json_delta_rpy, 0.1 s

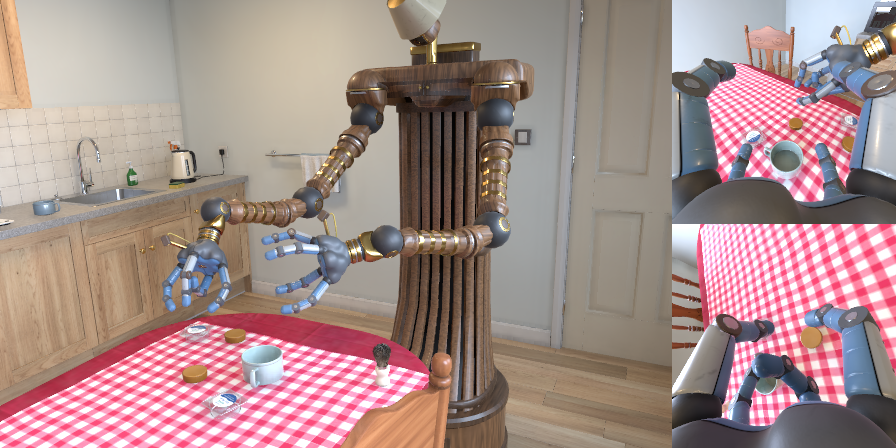R 1045 -263 190, 66 24 -71, -66 -25 -71, 0, tips 0 -32 179, 52 0 179, 0 -26 114, -52 0 179. L 958 -54 276, 65 -74 -19, -44 -57 69, 171, tips 0 95 179, 95 0 179, 0 -96 179, -95 0 179. Camera 1954 707 689, -84 -50 -23, -50 86 -4

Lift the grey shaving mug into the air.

{"right": {"position": {"x": 0.8, "y": 0.3, "z": -9.4}}, "left": {"position": {"x": 0.1, "y": 0.0, "z": -9.6}}}
